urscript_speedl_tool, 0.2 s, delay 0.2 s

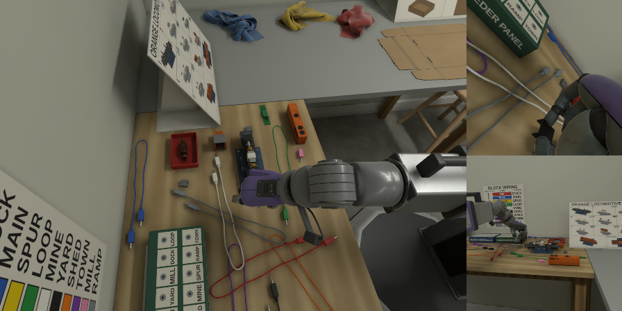R 54 575 258, 3 95 31, -99 0 10, 0, tips 17 33 104, 19 62 104, 7 33 79, -8 30 71, -17 30 62. Base. Camera 625, 0 83 56, 100 0 0

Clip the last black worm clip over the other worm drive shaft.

speedl(in_tool([-0.126, -0.011, 0.070, -0.11, 0.00, -0.36]), a=5)
rq_move(255)
set_thumb([0.001, 0.011, -0.005])
set_index([0.000, -0.011, -0.006])
set_middle([0.000, -0.001, -0.012])
set_ring([0.001, -0.003, -0.010])
set_little([-0.004, 0.004, -0.007])
set_base([0.000, 0.000, 0.00])
